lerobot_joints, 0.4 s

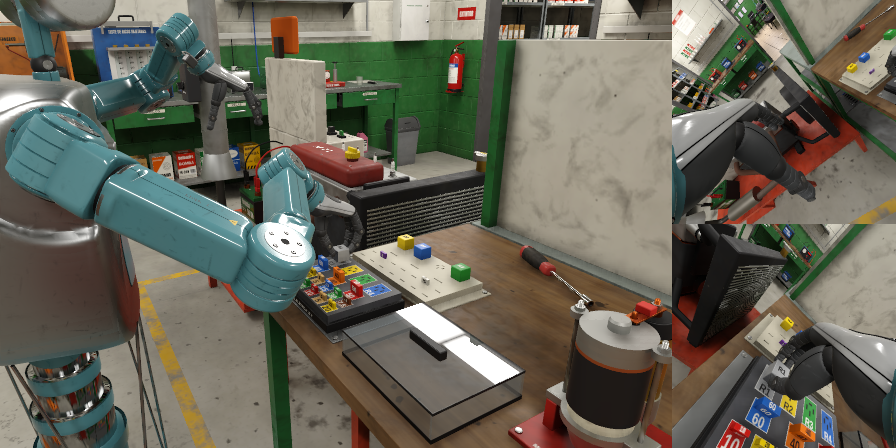R joints 62 36 -64 114 -155 86 -115, 537 -135 65, 10 0 -99, 99 0 10, 21, tips 15 29 124, 24 66 125, 5 66 125. L joints 97 47 -56 128 73 -109 71, 441 187 288, 0 0 -100, -100 0 0, 96, tips 15 12 123, 21 -106 124, 4 -106 125. Torso joints 287. Base. Camera 72 -958 480, 45 82 -36, 87 -49 -2
{"right_j1.pos": 62.0, "right_j2.pos": 35.7, "right_j3.pos": -63.7, "right_j4.pos": 113.8, "right_j5.pos": -154.8, "right_j6.pos": 85.8, "right_j7.pos": -115.2, "right_grip.pos": 22, "right_thumb_x.pos": 15.3, "right_thumb_y.pos": 29.3, "right_thumb_z.pos": 123.7, "right_index_x.pos": 24.1, "right_index_y.pos": 65.8, "right_index_z.pos": 124.8, "right_middle_x.pos": 5.4, "right_middle_y.pos": 65.6, "right_middle_z.pos": 124.7, "left_j1.pos": 97.5, "left_j2.pos": 46.7, "left_j3.pos": -55.6, "left_j4.pos": 127.8, "left_j5.pos": 72.7, "left_j6.pos": -108.7, "left_j7.pos": 70.6, "left_grip.pos": 100, "left_thumb_x.pos": 15.2, "left_thumb_y.pos": 12.0, "left_thumb_z.pos": 123.1, "left_index_x.pos": 21.2, "left_index_y.pos": -105.7, "left_index_z.pos": 124.2, "left_middle_x.pos": 4.1, "left_middle_y.pos": -106.2, "left_middle_z.pos": 125.3, "t1.pos": 287.3, "forward.pos": 0.0, "left.pos": 0.0, "turn_left.pos": 0.0}

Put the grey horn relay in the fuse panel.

{"right_j1.pos": 60.5, "right_j2.pos": 36.1, "right_j3.pos": -64.7, "right_j4.pos": 112.9, "right_j5.pos": -156.2, "right_j6.pos": 84.0, "right_j7.pos": -114.8, "right_grip.pos": 7, "right_thumb_x.pos": 20.1, "right_thumb_y.pos": 67.1, "right_thumb_z.pos": 105.8, "right_index_x.pos": 21.5, "right_index_y.pos": 47.4, "right_index_z.pos": 118.4, "right_middle_x.pos": 5.0, "right_middle_y.pos": 46.5, "right_middle_z.pos": 116.3, "left_j1.pos": 97.5, "left_j2.pos": 46.5, "left_j3.pos": -55.7, "left_j4.pos": 127.4, "left_j5.pos": 72.5, "left_j6.pos": -108.7, "left_j7.pos": 70.4, "left_grip.pos": 100, "left_thumb_x.pos": 15.2, "left_thumb_y.pos": 12.0, "left_thumb_z.pos": 123.1, "left_index_x.pos": 21.2, "left_index_y.pos": -105.7, "left_index_z.pos": 124.2, "left_middle_x.pos": 4.1, "left_middle_y.pos": -106.2, "left_middle_z.pos": 125.3, "t1.pos": 286.7, "forward.pos": -0.1, "left.pos": 0.1, "turn_left.pos": 0.0}
